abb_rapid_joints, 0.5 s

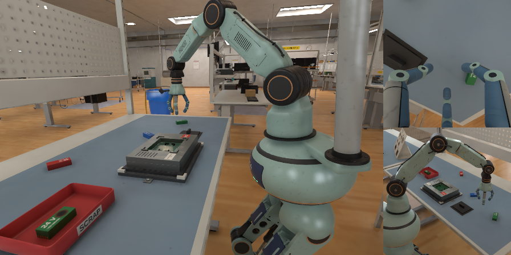R joints 46 35 85 7 56 44, 385 -401 961, 0 1 -100, -5 -100 -1, 64, tips 0 -39 146, 35 20 146, -34 20 146. Torso joints 276. Base. Camera 271 679 1169, 3 -96 -27, -100 -3 -2
MoveAbsJ [45.7,35.0,84.6,7.3,55.7,43.5], vmax, fine, tool0;
g_MoveTo 63.7;
Set_thumb [0.0,-39.4,146.3];
Set_index [35.3,19.9,146.2];
Set_middle [-34.5,19.7,146.3];
Set_torso [275.5];
Set_base [0.0,0.0,0.0];

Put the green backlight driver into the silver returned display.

MoveAbsJ [53.8,48.0,66.7,7.0,61.1,44.1], vmax, fine, tool0;
g_MoveTo 63.9;
Set_thumb [0.0,-39.5,146.1];
Set_index [35.0,19.8,146.1];
Set_middle [-34.5,19.8,146.1];
Set_base [-0.2,0.0,0.0];
